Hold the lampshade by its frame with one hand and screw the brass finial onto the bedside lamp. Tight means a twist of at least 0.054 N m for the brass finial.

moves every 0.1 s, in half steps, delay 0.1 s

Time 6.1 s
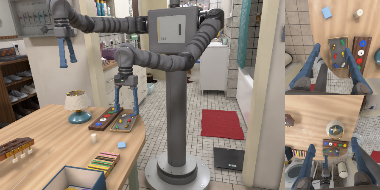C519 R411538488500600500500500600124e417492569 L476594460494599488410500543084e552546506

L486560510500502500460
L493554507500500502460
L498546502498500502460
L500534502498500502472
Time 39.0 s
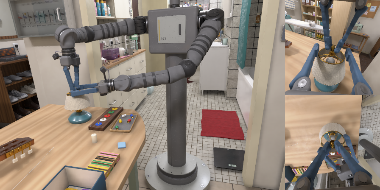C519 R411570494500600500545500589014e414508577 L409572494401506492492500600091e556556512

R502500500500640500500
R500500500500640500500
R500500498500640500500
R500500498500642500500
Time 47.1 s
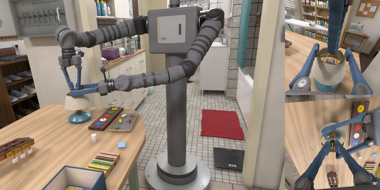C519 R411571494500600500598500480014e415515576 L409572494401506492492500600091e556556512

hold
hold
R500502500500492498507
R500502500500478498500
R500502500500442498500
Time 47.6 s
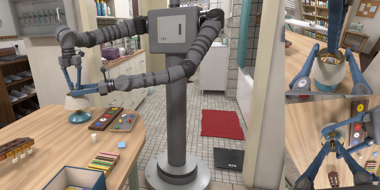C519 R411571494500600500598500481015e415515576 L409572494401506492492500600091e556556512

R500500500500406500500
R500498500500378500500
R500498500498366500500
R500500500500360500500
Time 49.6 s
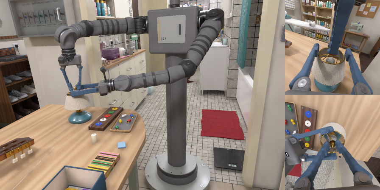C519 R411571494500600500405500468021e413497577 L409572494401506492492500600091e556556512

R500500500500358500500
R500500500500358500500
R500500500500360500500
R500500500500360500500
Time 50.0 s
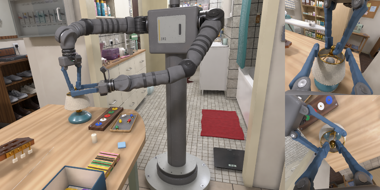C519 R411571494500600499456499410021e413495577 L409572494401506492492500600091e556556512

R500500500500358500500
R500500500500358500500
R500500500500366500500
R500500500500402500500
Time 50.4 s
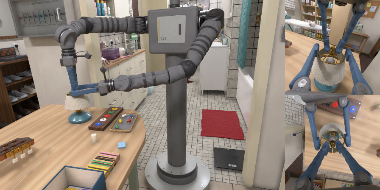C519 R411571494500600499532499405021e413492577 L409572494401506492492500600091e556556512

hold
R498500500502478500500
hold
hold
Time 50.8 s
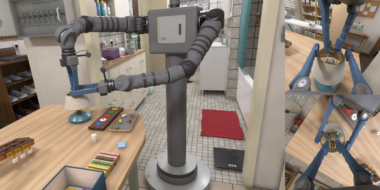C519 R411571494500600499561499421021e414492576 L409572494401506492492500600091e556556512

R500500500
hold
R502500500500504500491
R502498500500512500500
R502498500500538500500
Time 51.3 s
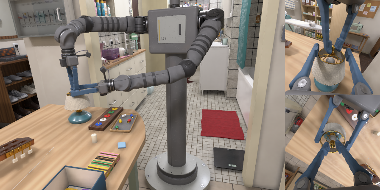C519 R411571494500600500560500420020e414492576 L409572494401506492492500600091e556556512

R500498500500576500500
R500500500500610500500
R500500500500630500500e497520506
R500500500500638500497
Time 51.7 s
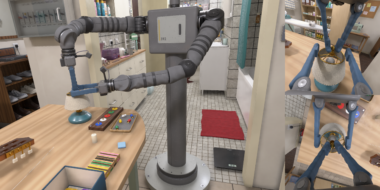C519 R411571494500600500514500401014e414493576 L409572494401506492492500600091e556556512

R500500500500640500500
R500500500500642500500
R500500500500642500500
R500500502500642500500
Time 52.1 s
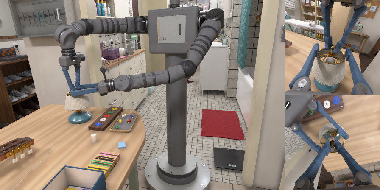C519 R411571493500600500440500420014e413496577 L409572494401506492492500600091e556556512

R500500502500642500500
R500500502500642500500
R500500502500642500500
R500500502500642500500
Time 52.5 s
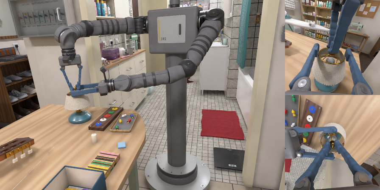C519 R411571493500600500401500487014e413499577 L409572494401506492492500600091e556556512

R502500502502642500500
R502500502502642500500
R502500500502642500500
R502500500500642500500
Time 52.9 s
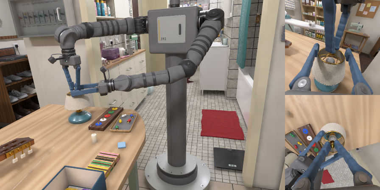C519 R411571494500600500421500561014e413501577 L409572494401506492492500600091e556556512

R502500500500642500500 L498502498
R502500500500640500500
R502500500500640500500
R504500501500642500500
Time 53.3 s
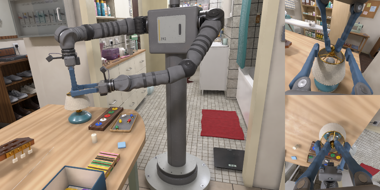C519 R411571494500600500478500598014e413504577 L409572494401506492492500600091e556556512

R504500501500642500500
R504500501500642498500
R504500501500640498500e504530499
R502500500500640498500e507532497
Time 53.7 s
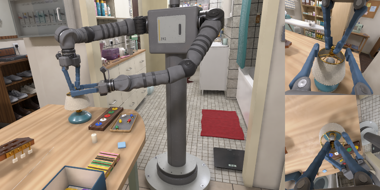C519 R411571494500600500562500579014e414508577 L409572494401507492492500600091e556555512

R502500498500642500500
R502500498500642500500
R502500498500642500500
R502500498500618500500
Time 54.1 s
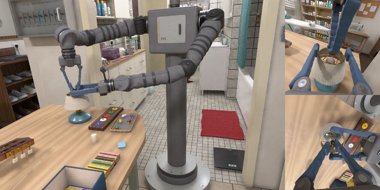C519 R411571494500600500599500512014e414513577 L409572494401507492492500600091e556555512

R502500498500576498500
hold
hold
hold
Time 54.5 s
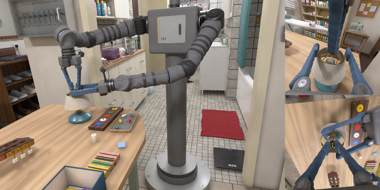C519 R411571494500600500598500479014e415515577 L409572494401506492492500600091e556555512

R500500498500500500500
R500500498500498500507
R500500498500492502500
R500500498500478502500
R500500500500442502500
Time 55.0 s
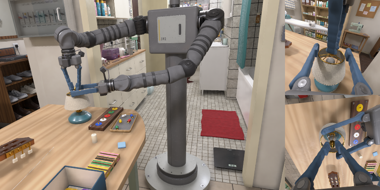C519 R411571493500600500598500482021e415515576 L409572494401506492492500600091e556555512

R500500500498404500500
R500500500498376500500
R500500500500364500500
R500502500500360500500
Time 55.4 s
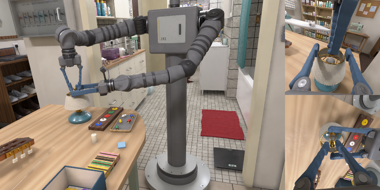C519 R411571494500600500592500540021e414512577 L409572494401506492492500600091e556555512

R500500500500360500500
R500500500500360500500
R500500500500358500500
R500500500500358500500
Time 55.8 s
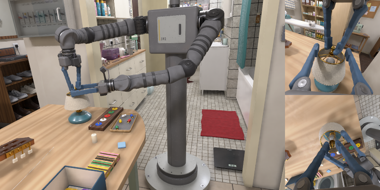C519 R411571494500600500546500589021e414508577 L409572494401506492492500600091e556555512

R500500500500358500500
R498500500500358500500
R500500502500358500500
R498500500500358498500
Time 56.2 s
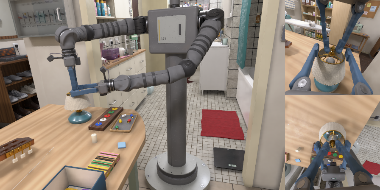C519 R411571493500600500459500591021e413504577 L409572494401506492492500600091e556555512

R500500502500360498500
R500500500500360500500
R500500500500358500500
R500500500500358500500
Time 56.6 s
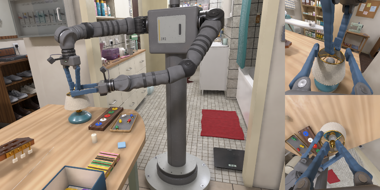C519 R411571494500600500407500536021e413500577 L409572494401506492492500600091e556555512

R500500500500358498500
R500500500500358500500
R500500500500358500500
R500500500500358500500
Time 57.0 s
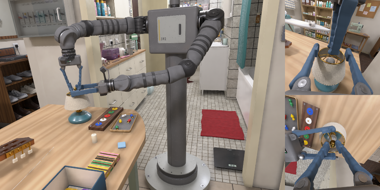C519 R411571494500600501409500459021e413497576 L409572494401506492492500600091e556555512

R500500500500358498500
R500500500500360498500
R500498498500360498500
R500500500500358500500
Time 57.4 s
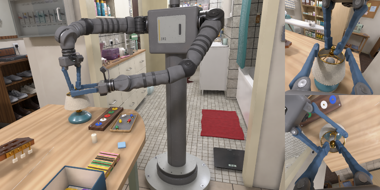C519 R411571494500600501465500406021e414494576 L409572494401506492492500600091e556555512

R500500500500358500500
R498500500500358500500
R498500500500366500500
R500500500500402500500
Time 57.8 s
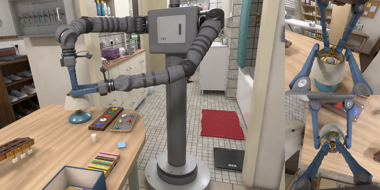C519 R411571494499600500541500409021e414492576 L409572494401506492492500600091e556555512

R500500500
R500500500500478500500
hold
hold
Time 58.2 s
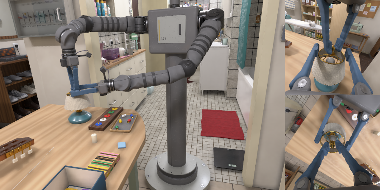C519 R411571494499600500562500421021e414491576 L409572494401506492492500600091e556555512

hold
R500500500500508498491
R500500500500522498500
R500500500500558498500
R500500500500594498500
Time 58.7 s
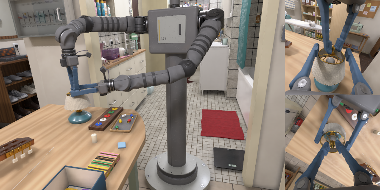C519 R411571494500600500556500417021e414492576 L409572494401506492492500600091e556555512

R498500500500622500500
R498500500500634500500
R498500500500640500500
R498500500500640500497e497522506
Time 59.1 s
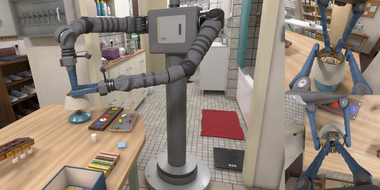C519 R411571494500600500495500400014e413494576 L409572494401506492492500600091e556555512

R498500500500642500500
R500500500500642500500
R500500502500642500500
R500500502500640500500
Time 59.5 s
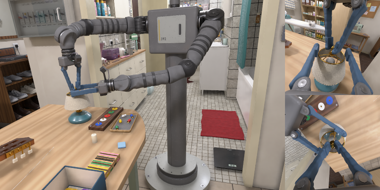C519 R411571493500600499425500433014e413497577 L409572494401507492492500600091e556555512

R500500502500640500500
R500500502500642500500
R500500502502642500500
R500500502502642500500
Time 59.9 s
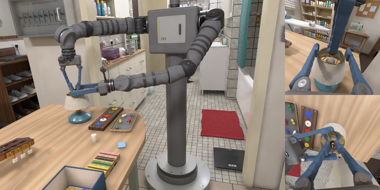C519 R411571493500600499400500505014e413500577 L409572494401506492492500600091e556555512

R502500500500642500500
R502500500500642500500
R502500500500640500500
R502500500500640500500
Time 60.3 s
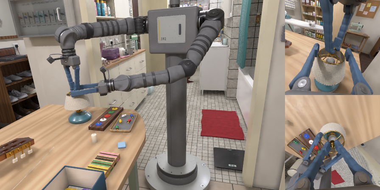C519 R411571494499600500427500568014e413502577 L409572494401506492492500600091e556555512

R502500500500640500500
R500500500500642500500
R500500500500642500500
R500500500500642500500
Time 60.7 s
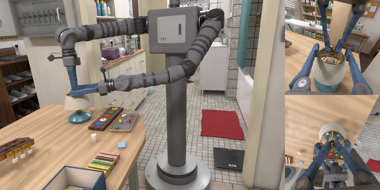C519 R411571494499600500506500600014e413506577 L409572494401506492492500600091e556555512

R502500500500642500500
R502500500500640498500
R502500500500640498500
R500500500500640498500
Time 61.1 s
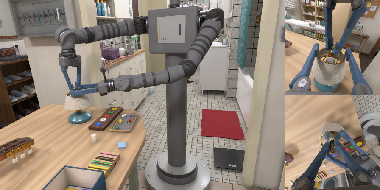C519 R411571494500600500575500566014e414510577 L409572494401506492492500600091e556555512

R500500500500642500500e507532497
R500500500500634500500
R500500500500598500500
R500500500500556500500
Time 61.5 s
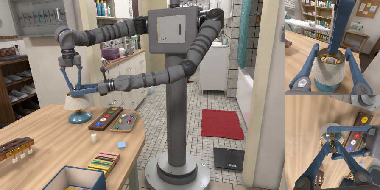C519 R411571494500600500600500496014e415514577 L409572494401506492492500600091e556555512

hold
hold
hold
hold
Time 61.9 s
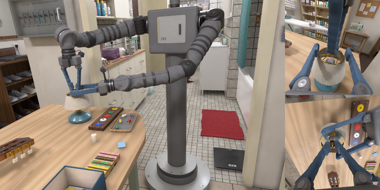C519 R411571494500600500598500480014e415515577 L409572494401506492492500600091e556555512

R500500500500492500507
R500500500500478500500
R500500500500442500500
R500500500500404500500
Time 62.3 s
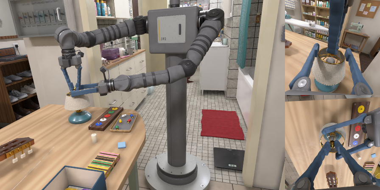C519 R411571494500600500600500491021e415514577 L409572494401506492492500600091e556555512

R500500500500378500500
R500500500500366500500
R500500500500360500500
R500500500500358500500
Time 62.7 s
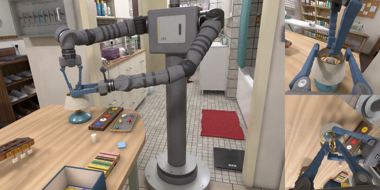C519 R411571494500600500581500558021e414510577 L409572494401506492492500600091e556555512

R500500500500358500500
R500500500500360500500
R500500500500360500500
R500500500500360500500
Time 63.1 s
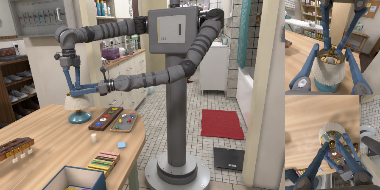C519 R411571494499600500516500599021e413506577 L409572494401506492492500600091e556555512

R498500500500358500500
R498500500500358500500
R498500500500358500500
R500500500500358500500
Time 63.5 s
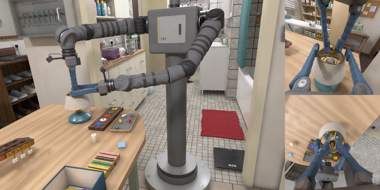C519 R411571494499600500441500581021e413503577 L409572494401506492492500600091e556555512

R500500500500360498500
R500500500500360498500
R500500500500360500500
R500500500500358500500
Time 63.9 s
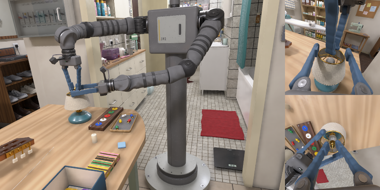C519 R411571494500600500401500516021e413499577 L409572494401506492492500600091e556555512

R500500500498358500500
R500500500500358498500
R500500500500358498500
R500500500500358500500
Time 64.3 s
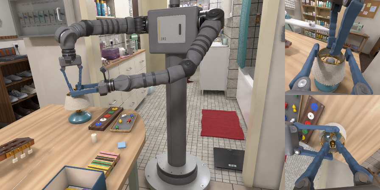C519 R411571494500600500419500441021e413497577 L409572494401506492492500600091e556555512

R500500500500358500500
R500498500500358500500
R500500500500360500500
R500500500500360500500
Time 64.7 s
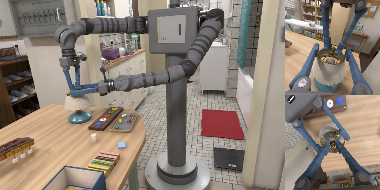C519 R411571494500600500485500401021e413494576 L409572494401506492492500600091e556555512

R500500500500360498500
R500500500500366500500
R500500500500402500500
R500500500500444500500
